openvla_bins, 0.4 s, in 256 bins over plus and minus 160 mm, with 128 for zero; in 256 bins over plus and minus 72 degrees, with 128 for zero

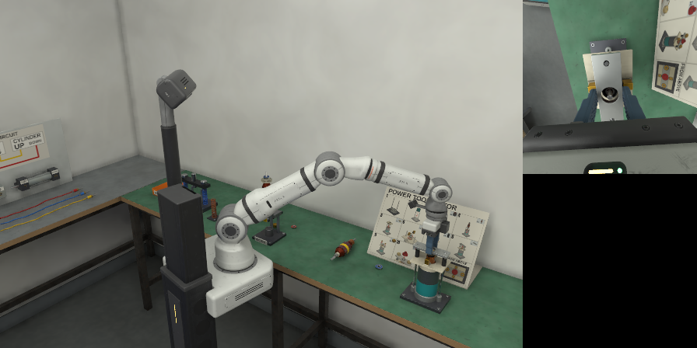R 600 260 1634, 3 92 38, 64 -31 70, 37. Base. Camera 1899, -3 -92 -38

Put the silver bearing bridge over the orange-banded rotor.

129 135 131 128 128 128 0 128 128 128
